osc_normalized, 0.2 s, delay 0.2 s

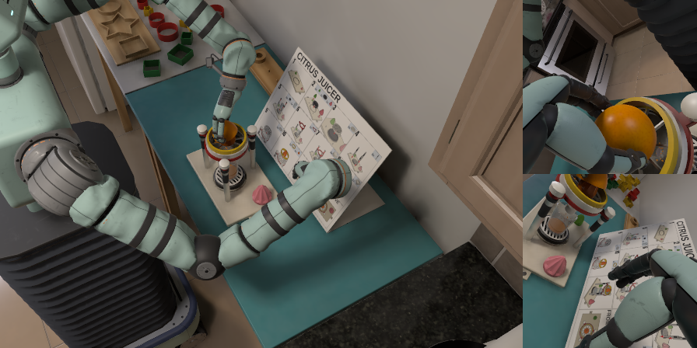R 484 -339 1034, 0 0 -100, 28 96 0, 81, tips 12 -8 104, 18 86 105, 3 86 105. L 416 -72 1017, 0 -1 -100, 72 69 0, 50, tips 19 -8 105, 17 -71 105, 3 -71 104. Base. Camera 93 -875 1999, 28 52 -81, 88 -48 -1

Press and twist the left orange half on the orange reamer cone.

[-0.001, 0.003, 0.002, 0.000, 0.000, 0.000, -1.00, 0.000, 0.000, 0.000, 0.000, 0.000, 0.000, 0.000, 0.000, 0.000, -0.014, -0.008, 0.001, -0.008, -0.005, 0.510, 0.11, 0.000, 0.000, 0.000, 0.000, 0.000, 0.000, 0.000, 0.000, 0.000, 0.000, 0.000, 0.000]
